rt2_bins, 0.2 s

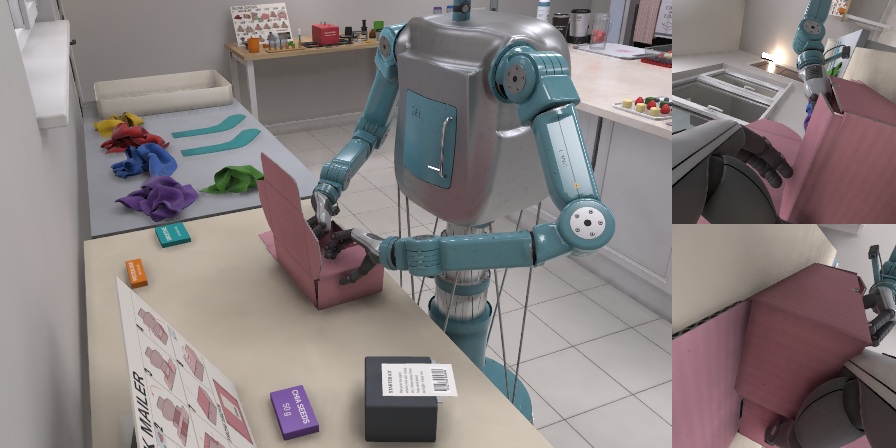R 434 -102 42, 88 -1 -47, 1 100 0, 0, tips 12 37 124, 23 49 124, 5 50 124. L 424 122 87, 54 -45 -71, 1 85 -53, 49, tips 14 -14 125, 21 -77 125, 4 -77 125. Base. Camera 890 1107 718, -38 -81 -44, -90 44 -3

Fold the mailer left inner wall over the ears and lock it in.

0 128 128 128 128 128 128 255 128 128 128 128 128 128 128 128 128 126 124 123 147 125 130 156 129 121 127 128 131 128 128 130 128 128 128 128
